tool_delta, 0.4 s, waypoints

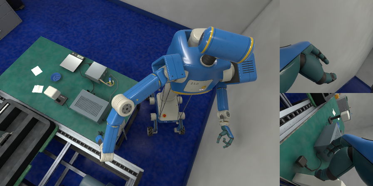R -192 1131 125, 25 90 35, -82 0 58, 53, tips 15 13 124, 21 80 125, 4 80 126. L 633 1100 81, -66 20 -72, -68 25 69, 19, tips 15 -23 125, 15 -70 125, 7 -43 74. Base. Camera 1297, 4 92 39, 100 -5 0

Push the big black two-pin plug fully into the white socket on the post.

R531518621497500494501t500500500i501500500m500500500 L500500500500500500501t500500500i500500500m500500500 B500500500
